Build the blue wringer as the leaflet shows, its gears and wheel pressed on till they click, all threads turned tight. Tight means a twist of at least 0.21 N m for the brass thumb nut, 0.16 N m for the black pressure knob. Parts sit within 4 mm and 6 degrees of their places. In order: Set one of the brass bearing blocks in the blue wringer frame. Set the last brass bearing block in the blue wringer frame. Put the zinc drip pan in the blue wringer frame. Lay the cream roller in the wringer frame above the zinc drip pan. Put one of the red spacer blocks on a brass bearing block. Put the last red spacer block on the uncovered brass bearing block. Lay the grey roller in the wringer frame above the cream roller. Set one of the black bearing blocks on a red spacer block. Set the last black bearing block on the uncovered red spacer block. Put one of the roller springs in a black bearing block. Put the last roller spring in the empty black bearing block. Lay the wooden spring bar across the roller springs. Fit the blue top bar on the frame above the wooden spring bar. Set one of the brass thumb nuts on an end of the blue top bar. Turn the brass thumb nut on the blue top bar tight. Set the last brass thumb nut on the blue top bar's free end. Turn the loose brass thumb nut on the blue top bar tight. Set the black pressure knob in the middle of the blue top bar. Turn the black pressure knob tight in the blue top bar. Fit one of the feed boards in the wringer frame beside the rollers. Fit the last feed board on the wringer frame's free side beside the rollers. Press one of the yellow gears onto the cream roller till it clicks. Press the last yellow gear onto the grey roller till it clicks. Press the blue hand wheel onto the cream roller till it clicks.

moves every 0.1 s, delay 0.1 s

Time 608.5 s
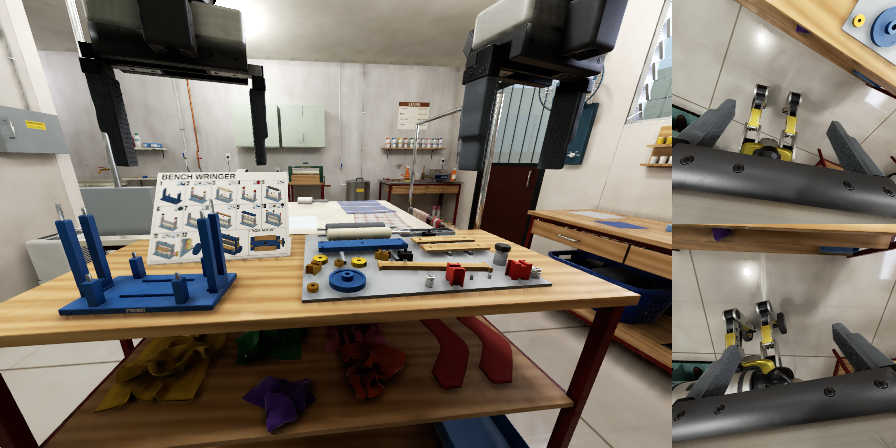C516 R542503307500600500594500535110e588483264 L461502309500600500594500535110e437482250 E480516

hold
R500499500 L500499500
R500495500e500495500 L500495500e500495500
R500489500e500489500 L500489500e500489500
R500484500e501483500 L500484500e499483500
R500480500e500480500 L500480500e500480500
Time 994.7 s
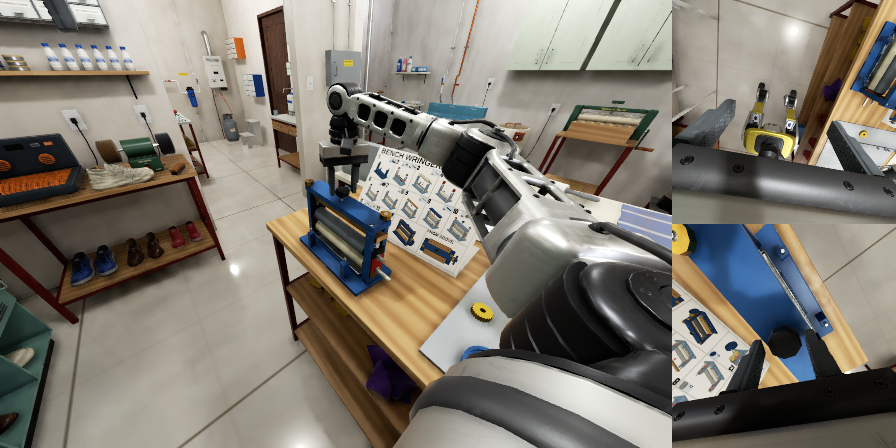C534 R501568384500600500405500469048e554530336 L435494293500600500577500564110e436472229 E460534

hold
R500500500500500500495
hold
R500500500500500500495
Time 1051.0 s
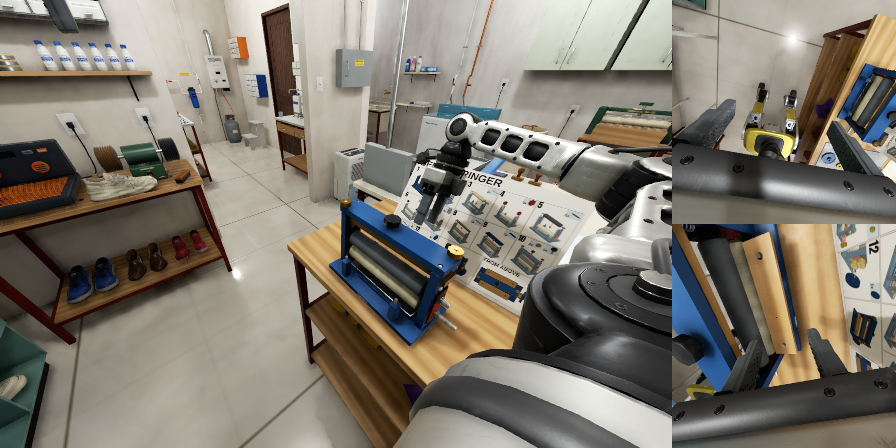C534 R552576364475595480576532557056e596533310 L435495293500600500577500564110e436472229 E460534

R501471501
R501483501
hold
hold
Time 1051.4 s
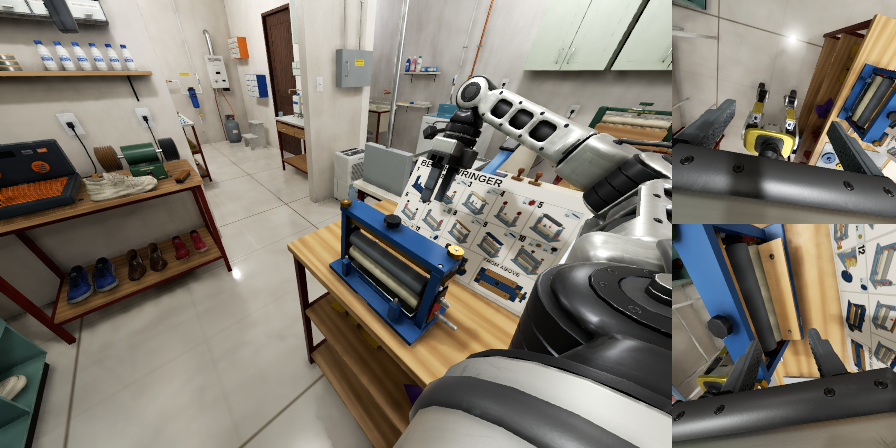C534 R553563364475595481576532557056e595533312 L435495293500600500577500564110e436472229 E460534

hold
hold
R500500500 B499500500
B496500500
B491500500
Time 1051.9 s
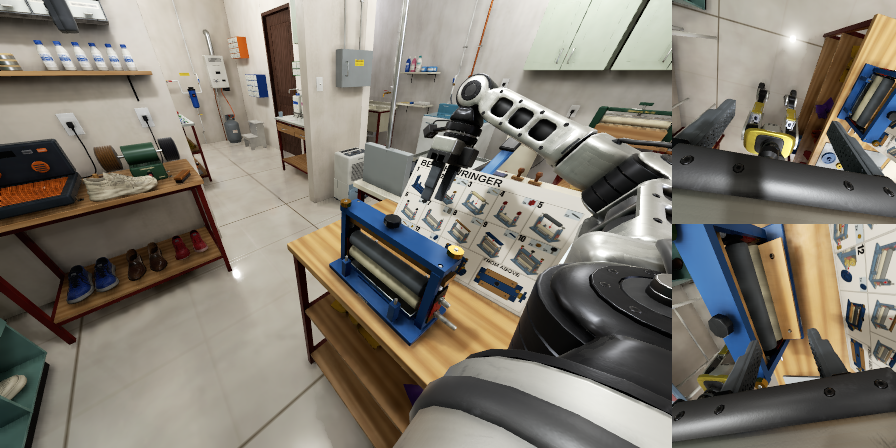C534 R553563364475595480576532557056e594533312 L436495293500600500577500564110e436472229 E460534

B484500500
B477500500
B470500500
B464500500
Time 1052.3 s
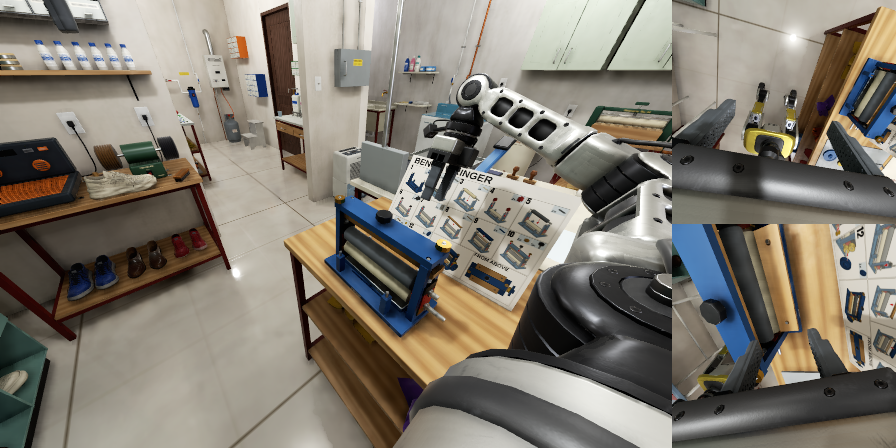C534 R553563364475595480576532557056e593533313 L435495293500600500577500564110e435472230 E460534

B459500500
B453500500
B448500500
B443500500
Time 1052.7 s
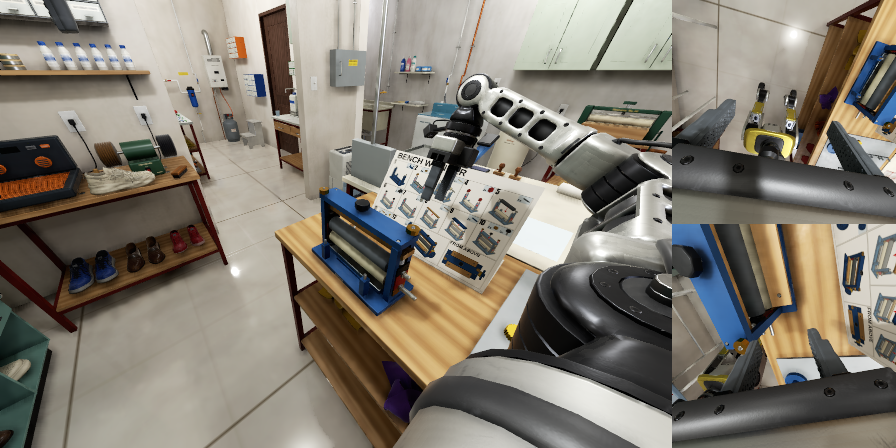C534 R553563364475595480576532557056e593533314 L436495293500600500577500564110e434472231 E460534

B439500500
B436500500
B433500499
B430500499
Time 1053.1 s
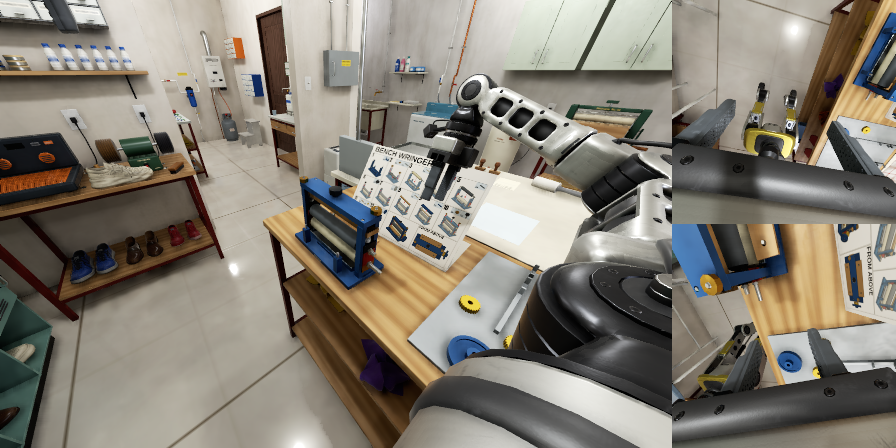C534 R553563364475595480576532557056e592533315 L436495293500600500577500564110e433472232 E460534

B427500500
B426500500
B426500500
B426500500
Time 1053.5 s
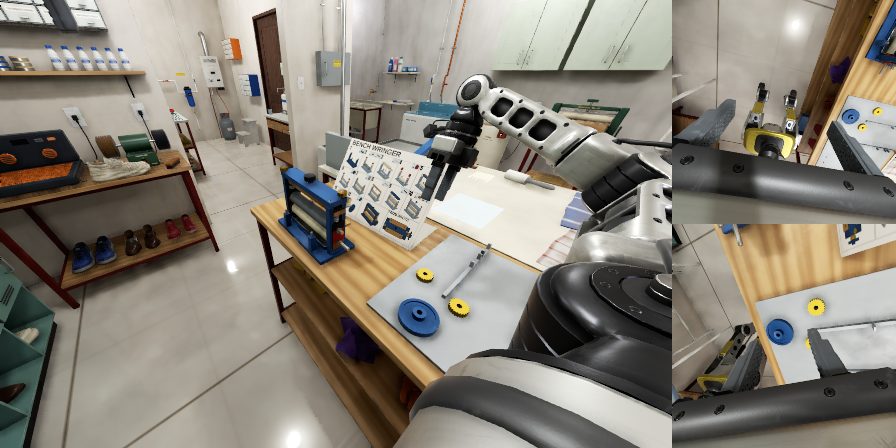C534 R553563364475595480576532557056e592533315 L436495293500600500577500564110e433472232 E460534

B426500500
B427500500
B429500500
B431500500
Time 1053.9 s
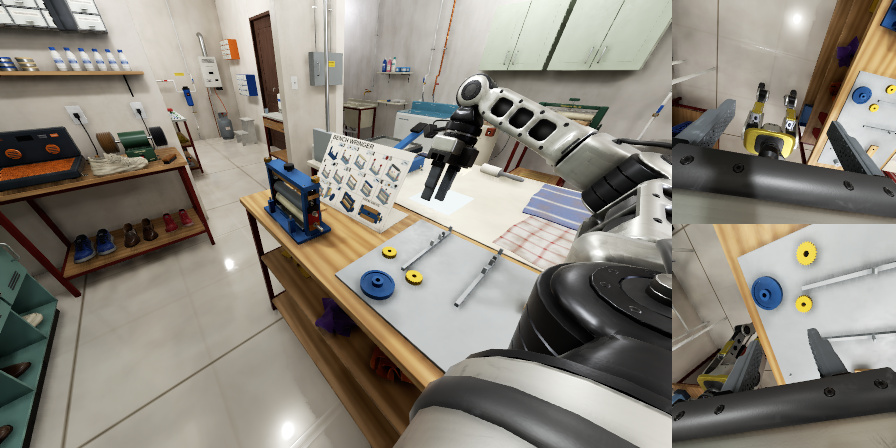C534 R553563364475595480576532557056e592533315 L435495293500600500577500564110e433472232 E460534

B434500500
B438500500
B442500500
B447500500
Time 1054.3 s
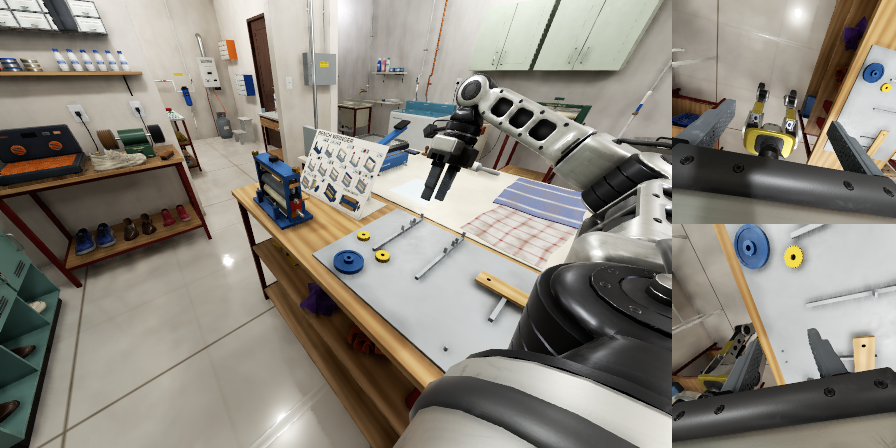C534 R553563364475595480576532557056e592533315 L435494293500600500577500564110e434472231 E460534

B452500500
B457500499
B462500499
B469500500
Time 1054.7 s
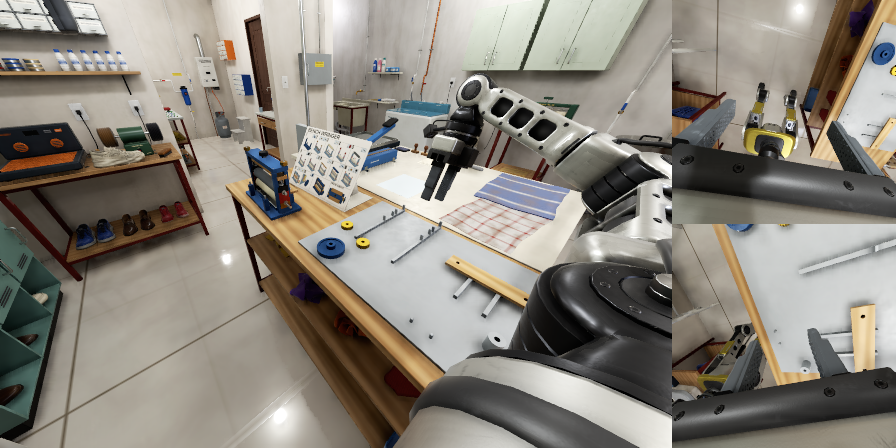C534 R553563364475595480576532557056e593533314 L435495293500600500577500564110e434472230 E460534

B475500500
B482500500
B488500500
hold
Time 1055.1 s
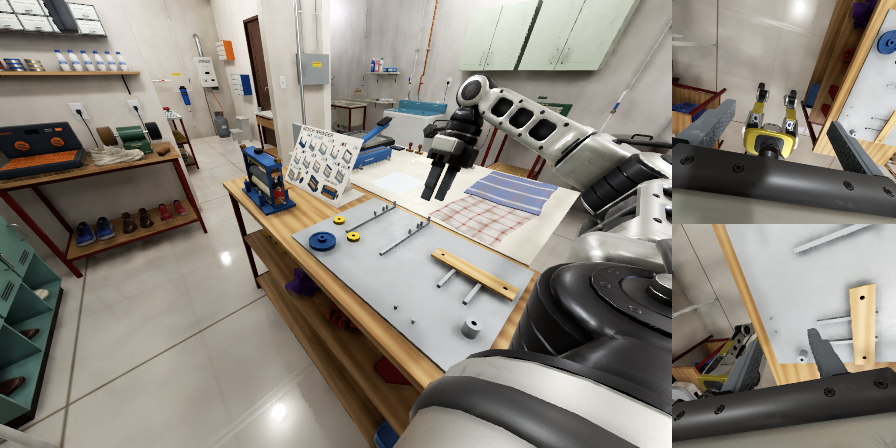C534 R553563364475595481576532557056e594533313 L435494293500600500577500564110e435472229 E460534

hold
hold
R505507500501500498511
R513514498503499497500
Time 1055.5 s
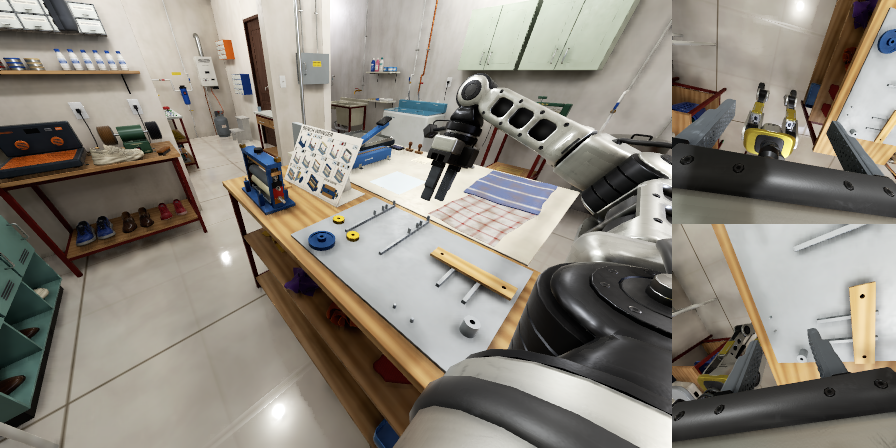C534 R553563364475595481576532557056e595533312 L435495293500600500577500564110e436472229 E460534

R522523497505499495500
R528530496506499492500
R533536496507499491500
R535539496508498490500
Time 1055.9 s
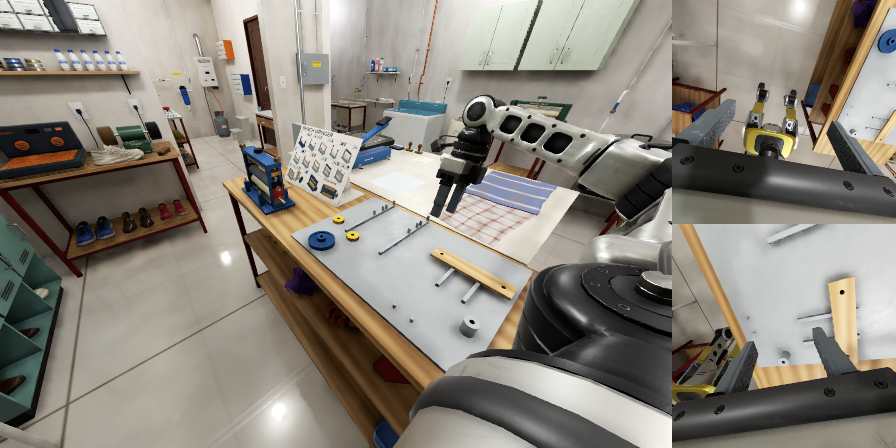C534 R563574363484598487577520560067e599532306 L435495293500600500577500564110e436472229 E460534

R537539495509498490500
R536539495508499490500
R536539496508499490500
R535538496508498490500e507498484
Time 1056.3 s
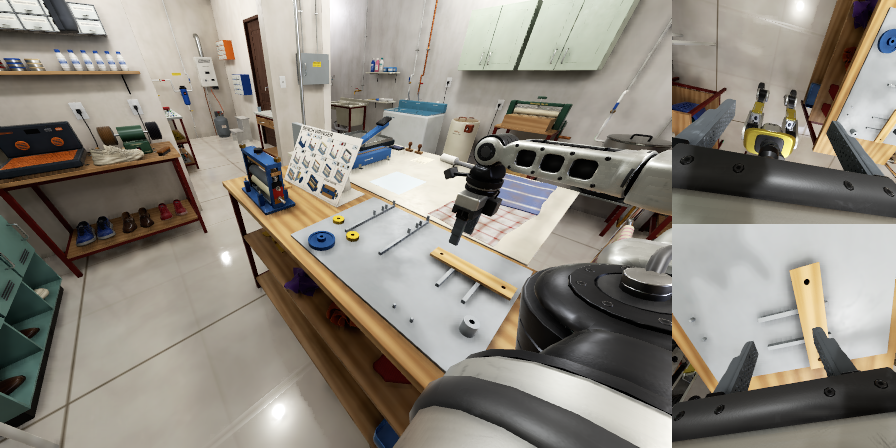C534 R578591361499600499578501563067e605528296 L435495293500600500577500564110e436472229 E460534

R534536496508498491500
R530532496507499492500
R523524497505500493500
R515515498504500496500
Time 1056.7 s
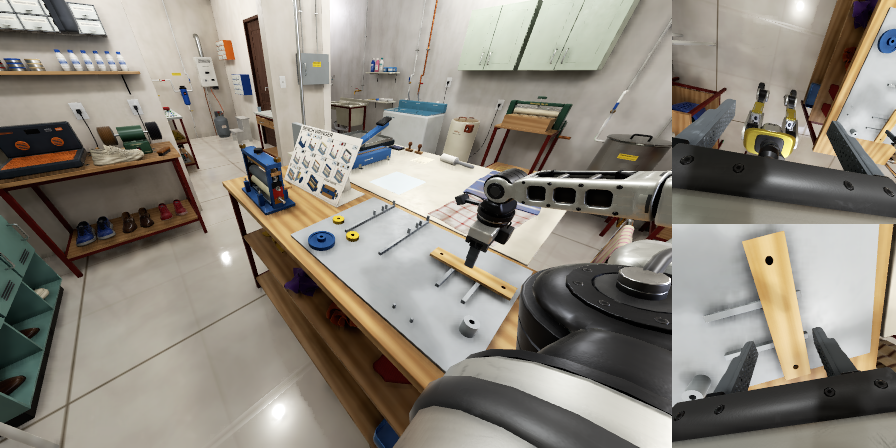C534 R592606359512599510575485564067e607527290 L436495293500600500577500564110e436472229 E460534

R508508499502500498500
hold
hold
hold
R499506500
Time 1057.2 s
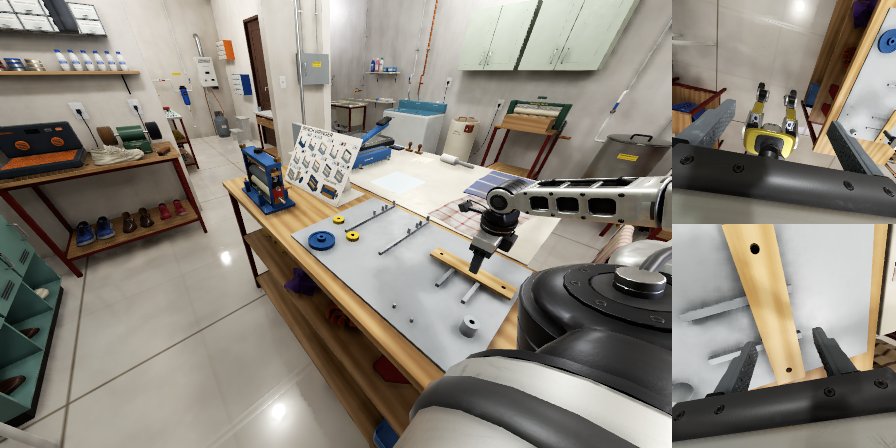C534 R595609359515598512575481563067e607526289 L435495293500600500577500564110e436472229 E460534

R499513500500499500500
R499517501
R500517501
R500514500
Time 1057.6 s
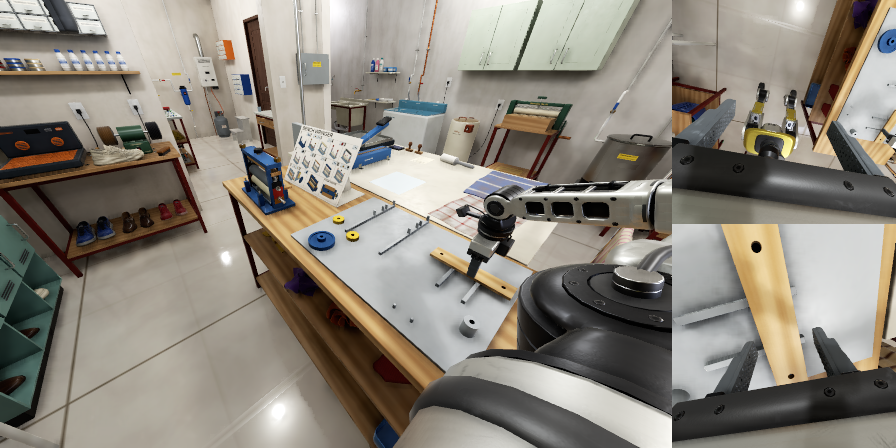C534 R594613359514598512574481564067e607527291 L435495293500600500577500564110e436472229 E460534

R500511499
R500509500
R500508500
R500505500
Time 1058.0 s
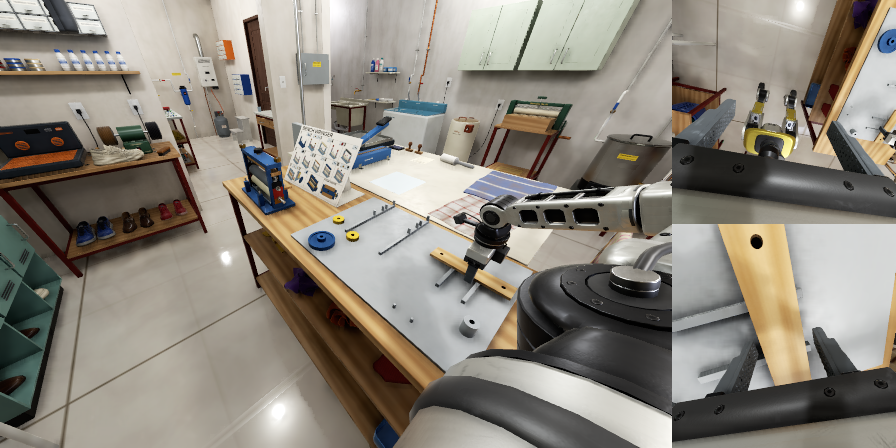C534 R594618359514598512574481564067e606528293 L435495293500600500577500564110e436472229 E460534

hold
hold
hold
R500500500500500500493
hold
